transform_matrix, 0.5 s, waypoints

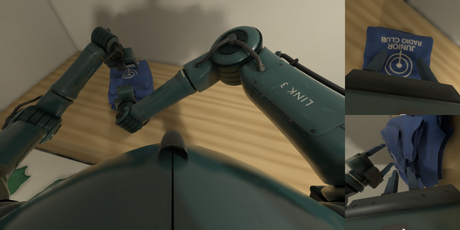R 494 185 101, 89 30 -33, -32 -7 -94, 22. L 639 209 115, 57 2 -82, 14 -99 8, 75. Base. Head 0 54. Camera 102 0 483, 58 0 -81, 0 -100 0
right matrix: 0.306 -0.325 0.895 0.494 -0.951 -0.069 0.300 0.185 -0.035 -0.943 -0.330 0.101; gripper: 0.022
left matrix: 0.810 0.142 0.569 0.639 0.161 -0.987 0.017 0.209 0.564 0.078 -0.822 0.115; gripper: 0.075
base: 0.000 0.000 0.000
head: 0.001 0.950

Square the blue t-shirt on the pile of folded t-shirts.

right matrix: 0.306 -0.326 0.895 0.520 -0.951 -0.068 0.300 0.196 -0.038 -0.943 -0.331 0.094
